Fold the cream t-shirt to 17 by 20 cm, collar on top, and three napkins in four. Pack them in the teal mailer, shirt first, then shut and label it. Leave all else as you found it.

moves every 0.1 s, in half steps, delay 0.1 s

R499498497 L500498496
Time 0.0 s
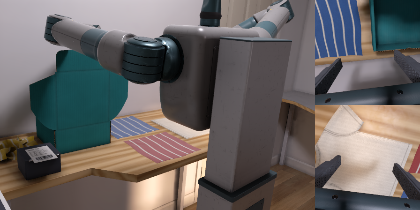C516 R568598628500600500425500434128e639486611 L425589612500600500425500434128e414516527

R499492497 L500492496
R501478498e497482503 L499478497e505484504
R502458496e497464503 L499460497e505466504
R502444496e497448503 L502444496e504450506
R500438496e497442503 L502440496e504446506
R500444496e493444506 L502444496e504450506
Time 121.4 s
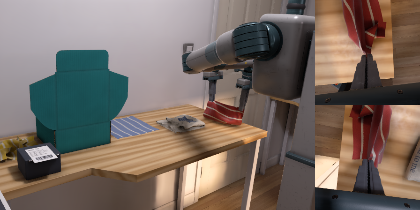C516 R585611680504600495424500435002e658508694 L618611641495600505575500566003e543547605

R455400458 L453402459e442410498
R456400461 L454402460e447410496
R455400463 L454402460e444394493
R455400463 L455402463e450398489
R455402463 L455400464e446404483
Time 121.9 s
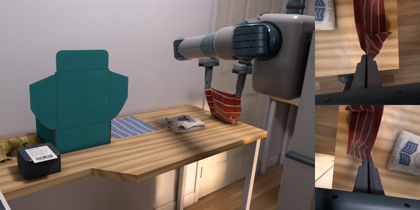C516 R576591673504600495424500434002e652496692 L609591634495600506575500566003e532530604

R455402464e474468489 L455402464e453426479
R461418469e466462483 L462418468e461442480
R471436476 L469436475e469444482
R483460484 L483462484e483456488
Le488476492
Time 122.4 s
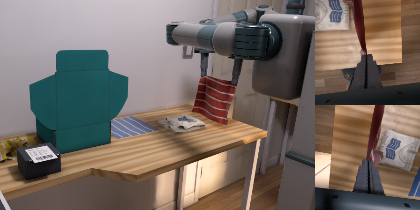C516 R567573666504600495425500434002e645487688 L600574628495600505575500566003e523514601

L498492495
R499496497
hold
hold
hold
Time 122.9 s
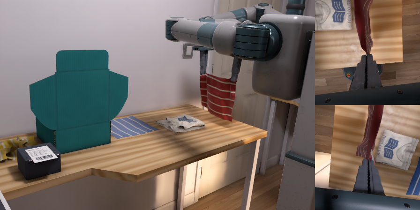C516 R566571666504600495424500434002e644486688 L599571627495600505575501566003e522511600

hold
R498498495 L500498496
hold
L500498496
hold
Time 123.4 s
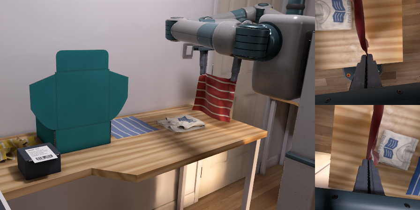C516 R566571665504600495424500434002e644486688 L599571627495600505575501566003e522511600

hold
hold
B499499500
B492493500
L502498496 B479484500
